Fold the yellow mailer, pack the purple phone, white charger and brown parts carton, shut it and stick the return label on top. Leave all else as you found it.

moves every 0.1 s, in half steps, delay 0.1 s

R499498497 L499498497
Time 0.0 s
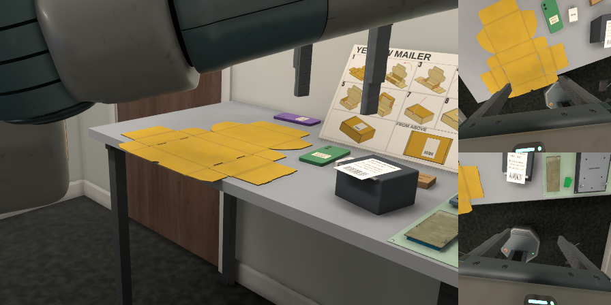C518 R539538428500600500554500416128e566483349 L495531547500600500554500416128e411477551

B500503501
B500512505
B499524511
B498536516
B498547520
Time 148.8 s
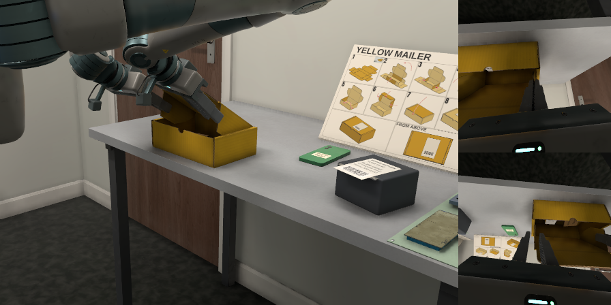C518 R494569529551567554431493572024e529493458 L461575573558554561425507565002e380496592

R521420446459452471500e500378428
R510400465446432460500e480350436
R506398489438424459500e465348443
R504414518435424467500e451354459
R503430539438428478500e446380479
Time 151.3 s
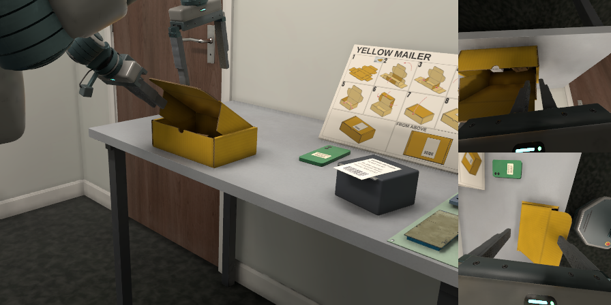C518 R487549553514598515433521429128e512462467 L454570568552565556424507564025e376488592

R496506492 L453484537479510512500e366464519
R491518488 L465480558473526505500
R487534483497500501500 L479478571465538498500e275504512
R483548481494500504500 L492476576458546492500e284518498
R483552481494500506500 L513480570457540491500e357506490
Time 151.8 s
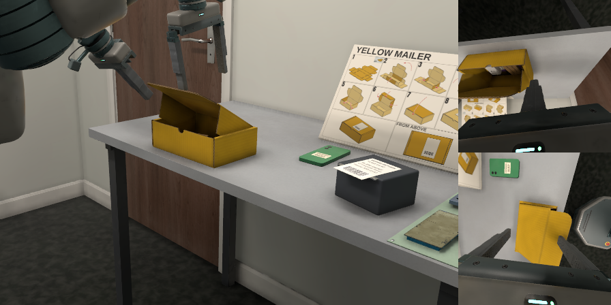C518 R486553551514598515433520429128e512462467 L448567577555576535433515572000e349483595

R486552485494500506500 L536488559457526495500
R490548486494500506500e504528514 L552496550458514504500e520482498
R493546485493500508500 L561502543461508509500e552506508
R494548487493500508500 L566508542459506515500e568548518
R491552488491500507500 L570512542454508516500e586580522
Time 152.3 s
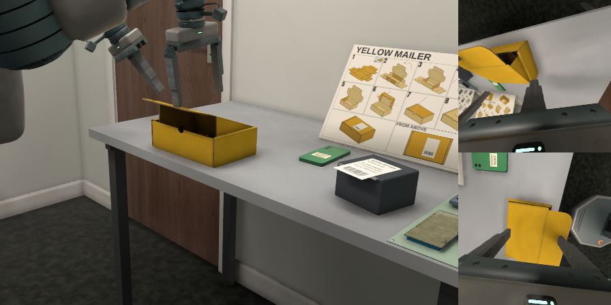C518 R483564548508599509432512428128e514470470 L457567591556583499444539573000e338484594

R491554490491500507500 L573516539451508519500e606588518
R493552491494500506500 L578520532452508517500
R494548492496500505500 L581520524456506516500
R496544492496500505500 L584524515461504514500
R498540495496500505500 L595536489469504508500
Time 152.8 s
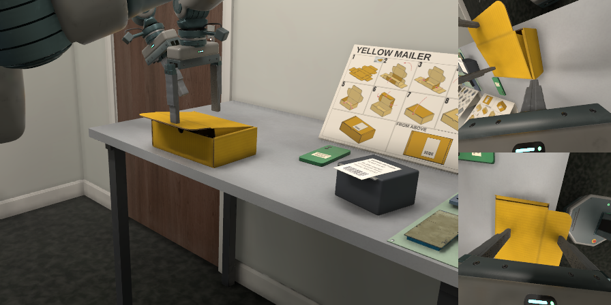C518 R481575547503600503432504427128e515477473 L473571599544584468441554560000e363500596

R499534496 L609550462478502501500
R499522496497500501500 L614560441487500495500
L614564428494498494500
L605568418498498495500
L596568413
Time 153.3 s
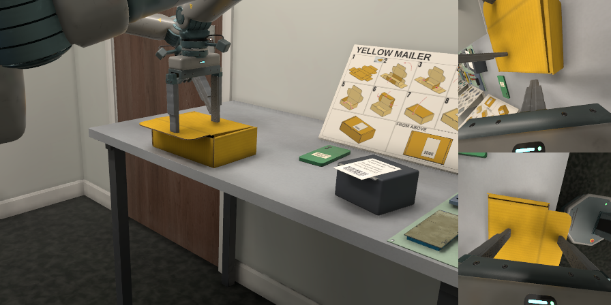C518 R481580547501600501431502427128e515481474 L496584588544579458442561554000e387512590

L581560416
L563548429
R499500497 L537530454
L519512477501500498500
L505502493
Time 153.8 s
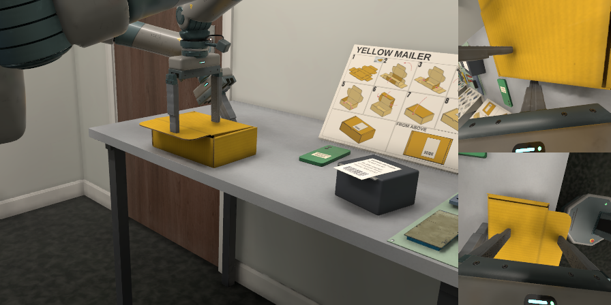C518 R481580546501600501431502427128e515481474 L509593576544579458442561554000e398518585

hold
hold
R499504497506500496500 L492498493
R498510495510500491500 L488498487
R498514495516500484500 L483498481
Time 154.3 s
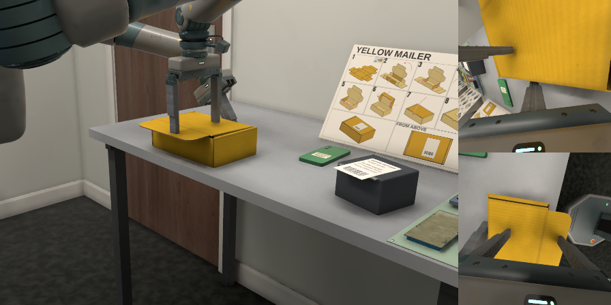C518 R481581546503600503432505427128e515480474 L508594575545579458443562554000e397518585

R498516495522500480500 L481498481
R497518497525500477500
R499520497525500477500
R499520497522500480500
R496518494517498483500 L499500497
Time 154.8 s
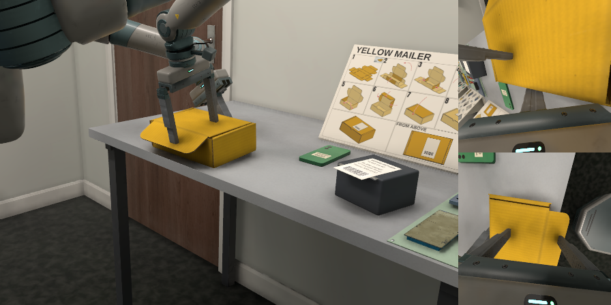C518 R481583546518597519434526430128e513476474 L506593573545579458443562554000e394518586

R489516488510498489500
R483512481506498494500
R481508476503500499500
R481506476499500502500
R482502479494500504500
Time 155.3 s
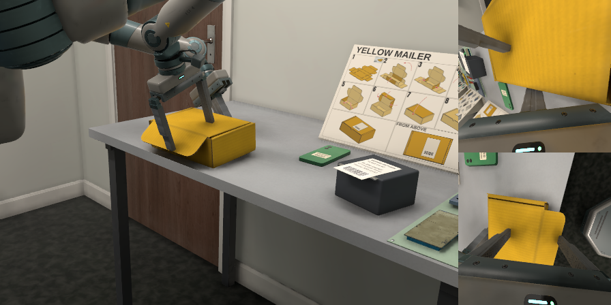C518 R478585543522594524435533431128e512475475 L506594572545579458443562554000e394518587

R485500482494500506500
R493498491494500504500
R499496497497500503500
R507496509e496502499
R517496517501500498500
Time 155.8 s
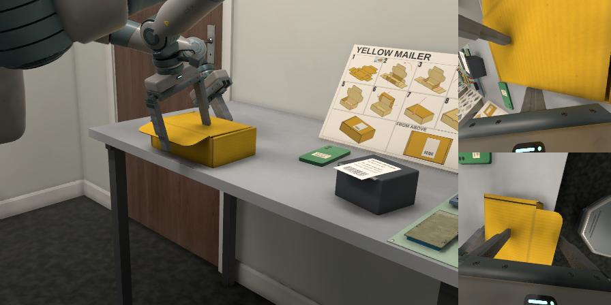C518 R477585541520596521435528430128e513475475 L506594572545579458443562554000e394518587

R522488523509500493500
R525478526515500488500
R528470529
R533468533503500497500
R538468537494502506500
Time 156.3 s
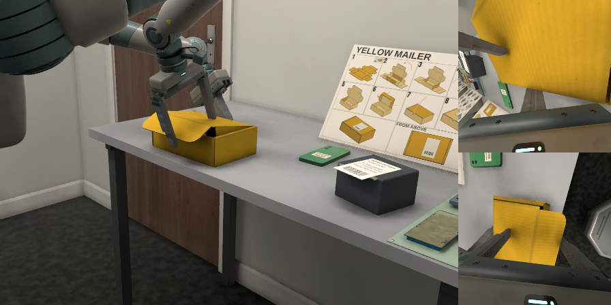C518 R481581547523594525436534431128e512473474 L506594573545579458443562554000e394518587

R538472537487502512500
R534474535484500516500
R531478532486500514500
R530486530490500511500
R528496529493500508500
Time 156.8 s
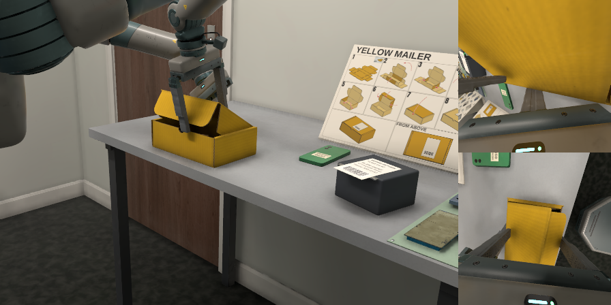C518 R488577554514598515433520428128e513476474 L506594573545579458443562554000e394518587

R527504526496500505500
R524508523e497522516
hold
R508502507
hold
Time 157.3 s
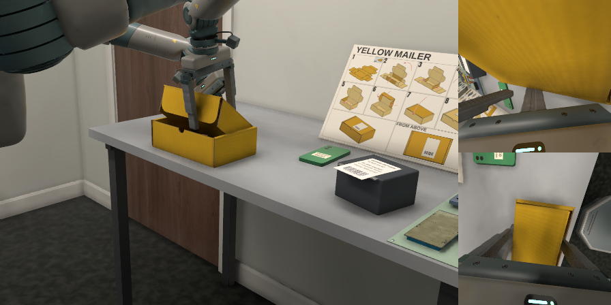C518 R492578558512599512433517428128e513479476 L506594573545579458443562554000e394518587

hold
hold
R499508497
R499518497 L499498496
R497526497503502499500 L503498499
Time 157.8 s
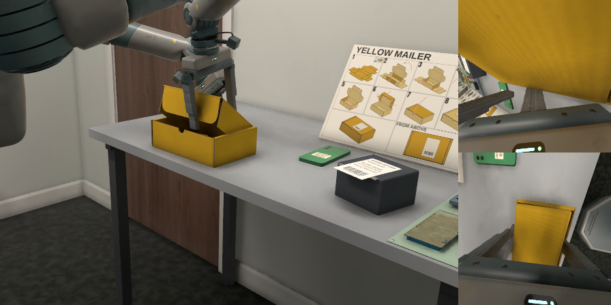C518 R492578558512599513433517428128e513479476 L506594573545579458443562554000e394518587

R495530496503502497500 L507498505
R496530494 L514494514
R498530495 L516486521
R498522495 L497458533497500497500
L472428543494500494500
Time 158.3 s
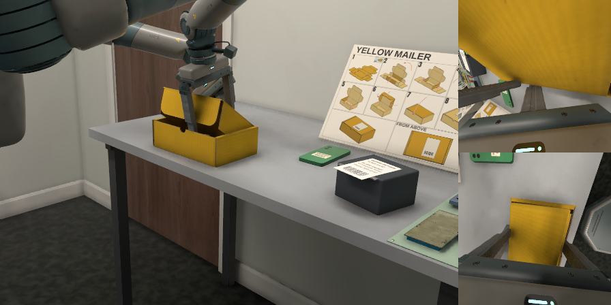C518 R492583558515598516433521429128e513481477 L508591576545578457443562554000e397518585

L445402548491500490500
L425390539489500488500
L405394511
L392404481494500494500
L386422449
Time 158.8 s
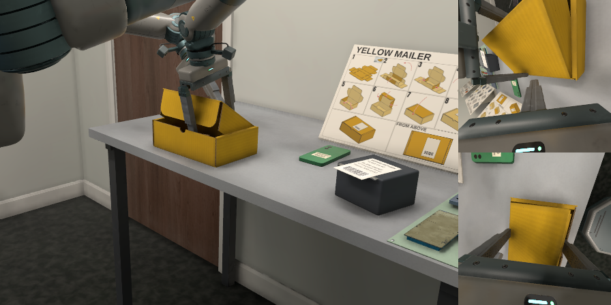C518 R492583558516597516433523429128e513481477 L492571582550573454447569550000e376510594

L387440428
L403472419e400466513
L424502422
L453520441
L474526465
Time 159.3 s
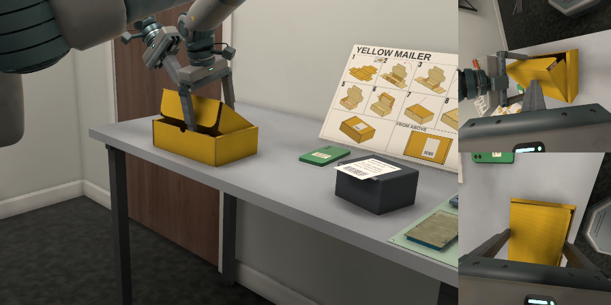C518 R492584558516597516433523429128e513481477 L474564569552572454448569550000e357503597

L485526478
R498510495 L490522486
R496498492 L493518489
R494482492 L495514490
R493464489 L496512492
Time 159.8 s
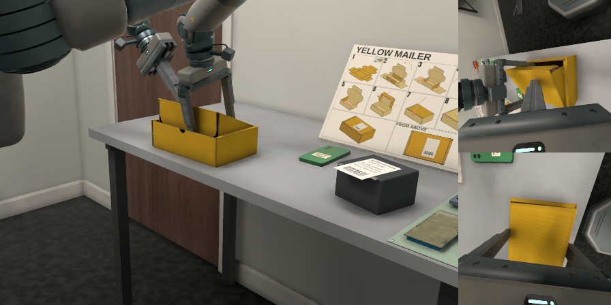C518 R492584558515598515433522429128e513481477 L472568566551572453448570549000e353505597

R491446488 L496512492
R490428486 L496512492
R488424485 L497514490
R491442488
R496466494 L498508493
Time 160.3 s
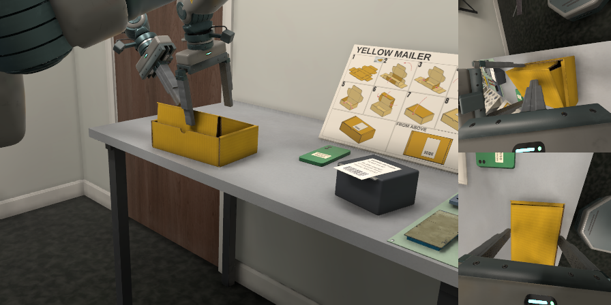C518 R490573556514598514433520429128e513476474 L471570565551572453448570549000e353505597

Re495494502
hold
hold
hold
R501474498 L501510492504490506500
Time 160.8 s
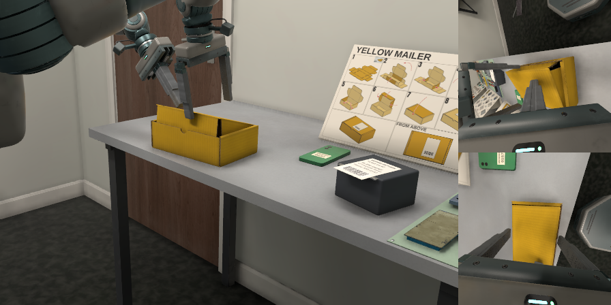C518 R490570556513598514433519429128e512473473 L471571565551572452448570549000e353506597

R507454492503500499460 L498522487507482509500
R541454468512498489460 L497532484512482513500
R580470437524498479460 L495536485514490515500
R612486412534498470460 L496536488515496518500
R624492402539498467460 L499534491515500518500
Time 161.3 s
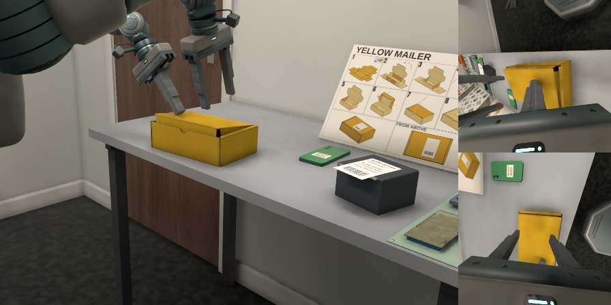C518 R500564548523594525436534431052e518466460 L470577563548579463437561549000e357500597

R627494398540498465477 L499528496512500515500
R625494398540498465500e582544346 L499522497509500510500
R626492400540498465500 L498514499504500506500
R629494399540498463500 L498506499
R629492399540498463500 L498484499
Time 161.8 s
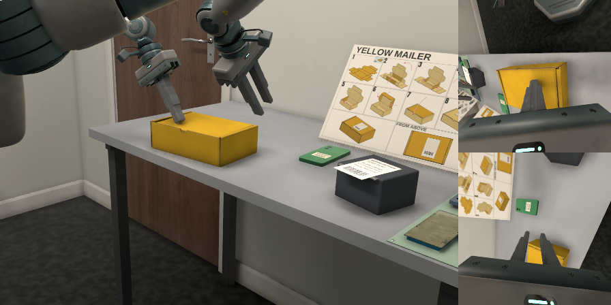C518 R525563529542577548448564443029e532470434 L470581562542585467434553552000e362497596

R623494403539500463500e540594332 L498468499
R589494428529500472500 L499462497
R551494457517500483500 L499470497
R524496481508500490500 L498482499
R514496490 L497488501
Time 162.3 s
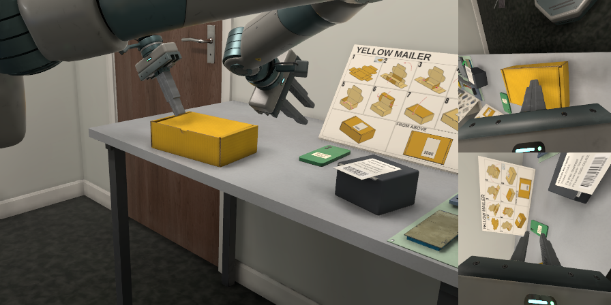C518 R545562513555555563463584459029e540487402 L470576562542585467433553552000e361494596

R512498491504500495500 L497490501502500501500
R512496489504500495500 L498490499
R511498487504500495500 L499488497
R510498489503500497500 L499490497
R504500495505498498500e504534478 L498490499499500502500
